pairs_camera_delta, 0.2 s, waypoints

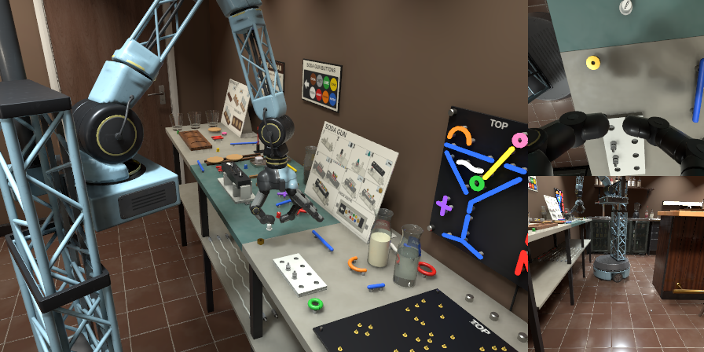R 39 136 1141, 2 94 33, 97 -9 20, 13, tips 0 -19 157, 30 124 157, 0 17 160, -30 123 159. Base. Camera 1554, 0 -93 -37

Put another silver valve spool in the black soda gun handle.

position x=+18 y=+27 z=-56 rotation rx=-2.0 ry=+5.8 rz=+1.8 grip=+1 thumb thumb_x=+0 thumb_y=+0 thumb_z=+0 index index_x=+0 index_y=+0 index_z=+0 middle middle_x=+0 middle_y=+0 middle_z=+0 ring ring_x=+0 ring_y=+3 ring_z=-3 | base forward=+0 left=+0 turn_left=+0.0
